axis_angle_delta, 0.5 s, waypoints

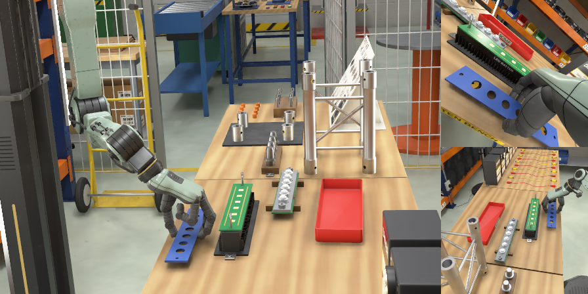R 375 -305 27, 3 0 -100, 100 -6 3, 49, tips 19 20 149, 31 89 150, 8 89 150, -13 51 68. Camera 617 -1909 736, -9 95 -30, 100 8 -6

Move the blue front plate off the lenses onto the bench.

position: 0.0 0.0 3.5; gripper: 6.4; thumb: 0.0 -0.7 0.0; index: 0.0 0.9 0.0; middle: 0.0 0.9 0.0; ring: 0.0 -0.1 0.4
